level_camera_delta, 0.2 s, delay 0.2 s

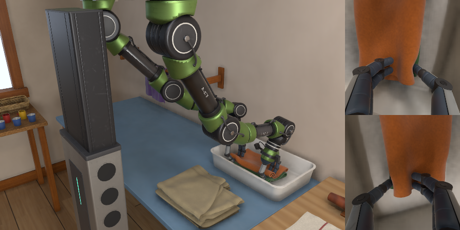R 407 762 1157, 10 96 25, 78 -23 58, 38, tips 0 -28 146, 12 27 146, -12 27 147. L 296 762 1310, 27 96 3, -78 24 -58, 38, tips 0 28 146, 12 -27 147, -12 -27 147. Base. Camera 811, -1 38 93, 100 3 0

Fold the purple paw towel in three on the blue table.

R495498497500500500514t500491500i500509500m500508500 L495499496500500500514t500508500i500491500m500491500 B500500500
